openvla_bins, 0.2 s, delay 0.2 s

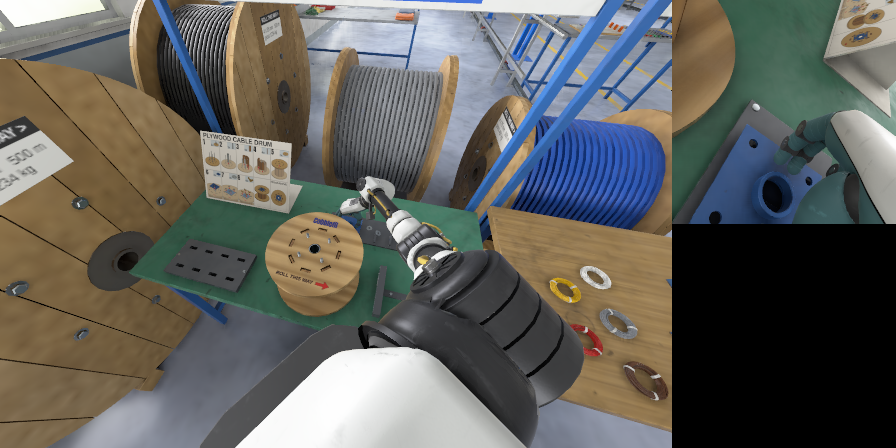R 54 -2 937, 1 63 78, -97 -20 17, 51, tips 15 14 124, 24 80 125, 6 80 126, -10 40 66, -21 40 59. Base. Head -41 51. Camera 1546, 0 -63 -78

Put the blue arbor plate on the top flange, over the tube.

128 128 128 128 128 128 109 128 133 128 128 124 128 128 123 128 128 128 128 128 128 128 128 128 128 128 128
